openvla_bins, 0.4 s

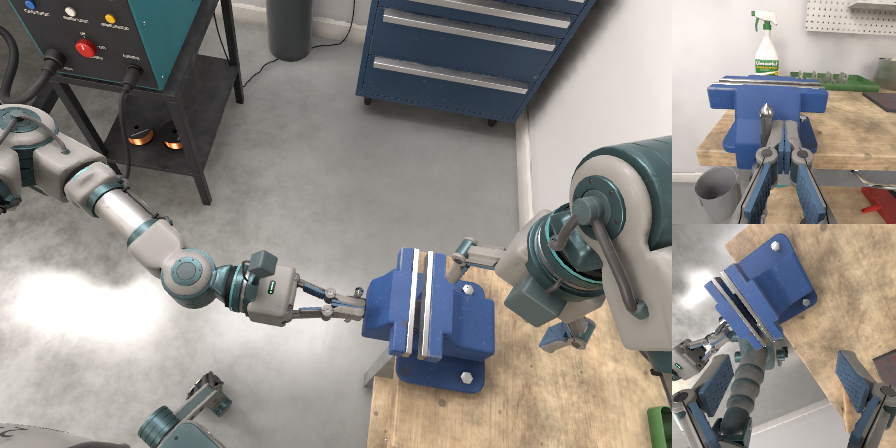R 166 83 466, -9 45 89, 78 58 -22, 96. L 23 113 616, 98 18 1, -16 87 -47, 0. Camera 1592, 8 -45 -89

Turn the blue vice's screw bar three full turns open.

128 127 128 128 128 128 255 131 103 184 128 128 128 0
